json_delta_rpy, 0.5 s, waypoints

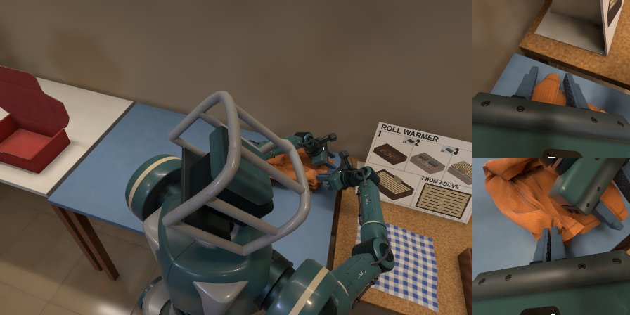R 617 3 887, 8 74 -66, 99 -11 0, 4. L 748 16 864, 57 -48 -66, -77 -59 -24, 44. Base. Camera -206 -237 1808, 53 43 -73, 66 -75 4

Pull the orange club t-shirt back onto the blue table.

{"right": {"position": {"x": 0.1, "y": 0.3, "z": -0.4}, "rotation": {"roll": -0.1, "pitch": 0.0, "yaw": -0.1}, "grip": 0.02}, "left": {"position": {"x": -0.2, "y": 0.6, "z": -1.1}, "rotation": {"roll": 0.1, "pitch": -0.1, "yaw": 0.1}, "grip": 0.32}}
